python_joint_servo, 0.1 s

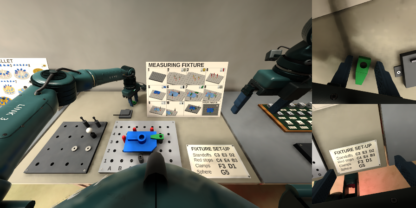R joints 111 75 -86 125 -71 106 -127, 332 -306 242, 0 0 -100, 0 -100 0, 110. L joints 88 13 -112 47 -75 73 93, 610 144 14, 0 -1 -100, -88 48 0, 42. Torso joints 396. Base. Head 0 44. Camera 111 0 478, 72 0 -69, 0 -100 0
right.servo_j([1.944, 1.302, -1.507, 2.175, -1.244, 1.858, -2.218])
right.gripper.move(0.110)
left.servo_j([1.543, 0.229, -1.950, 0.818, -1.311, 1.271, 1.623])
left.gripper.move(0.042)
torso.move(0.396)
base.move(0.000, 0.000, 0.000)
head.move(0.000, 0.767)

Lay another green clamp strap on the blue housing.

left.servo_j([1.541, 0.225, -1.949, 0.808, -1.310, 1.272, 1.618])
left.gripper.move(0.002)
